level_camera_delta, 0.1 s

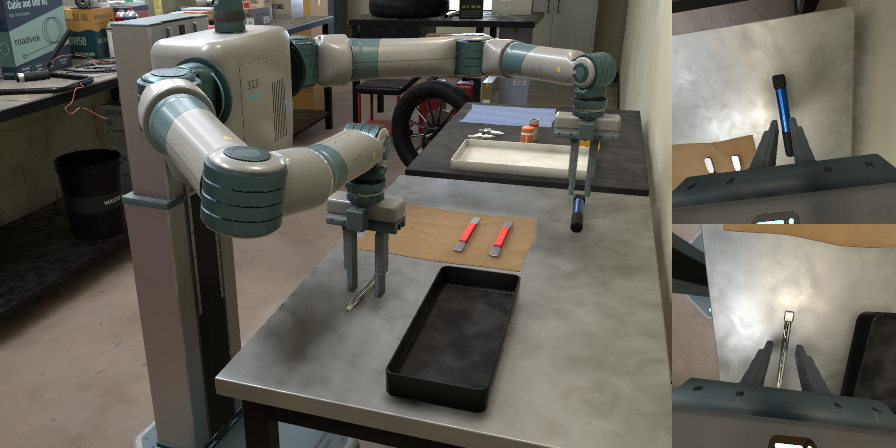R 40 570 1121, 0 100 0, 90 0 -44, 42. L 522 517 1461, 0 100 0, 94 0 -34, 21. Base. Camera 584, -1 37 93, 100 2 0

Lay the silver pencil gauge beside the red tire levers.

R500500500500500500500 L500502500 B500500500
